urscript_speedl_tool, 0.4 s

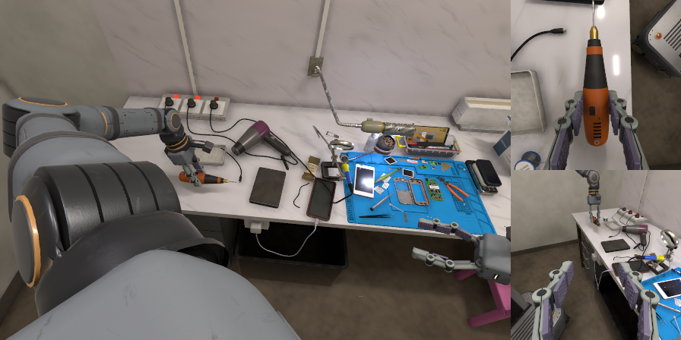R 354 558 250, -84 30 46, 48 1 88, 65. L -182 719 535, 24 97 -6, -16 -3 -99, 32. Camera 804, 0 79 61, 100 0 0

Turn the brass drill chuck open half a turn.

speedl(in_tool([0.000, 0.000, 0.000, 0.00, 0.00, 0.00]), a=5) # right
rq_move(99) # right
speedl(in_tool([-0.103, -0.032, 0.068, 0.05, -0.07, -0.07]), a=5) # left
rq_move(255) # left
